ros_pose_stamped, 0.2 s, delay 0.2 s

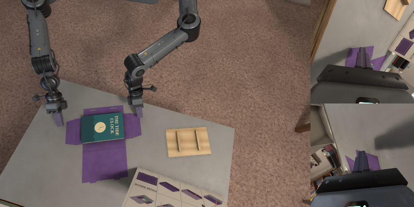R 810 -247 42, 73 16 -67, -64 -18 -74, 0. L 705 133 42, 55 21 -81, 78 22 59, 0. Base. Camera 975 200 890, -38 0 -93, -14 99 6
right_pose: {position: {x: 0.8098, y: -0.2467, z: 0.0421}, orientation: {x: -0.723, y: 0.558, z: -0.263, w: 0.311}}
right_gripper: {position: 0.0000}
left_pose: {position: {x: 0.7051, y: 0.1330, z: 0.0419}, orientation: {x: 0.565, y: 0.764, z: 0.262, w: 0.167}}
left_gripper: {position: 0.0000}
base: {forward: 0.0000, left: 0.0000, turn_left: 0.000}

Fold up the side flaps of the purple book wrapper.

right_pose: {position: {x: 0.8095, y: -0.2539, z: 0.0236}, orientation: {x: -0.719, y: 0.563, z: -0.265, w: 0.310}}
right_gripper: {position: 0.0004}
left_pose: {position: {x: 0.7026, y: 0.1519, z: 0.0235}, orientation: {x: 0.570, y: 0.760, z: 0.261, w: 0.169}}
left_gripper: {position: 0.0004}
base: {forward: 0.0000, left: 0.0001, turn_left: 0.000}
